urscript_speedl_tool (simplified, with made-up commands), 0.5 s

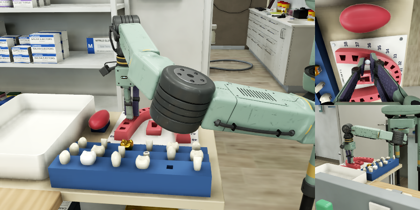R -85 349 793, 0 100 0, 20 0 98, 13. Base. Camera 402, -1 38 92, 100 1 0

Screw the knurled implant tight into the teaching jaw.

speedl(in_tool([0.000, 0.001, 0.000, 0.00, 0.00, 1.89]), a=5)
rq_move(240)
set_base([0.000, 0.000, 0.000])
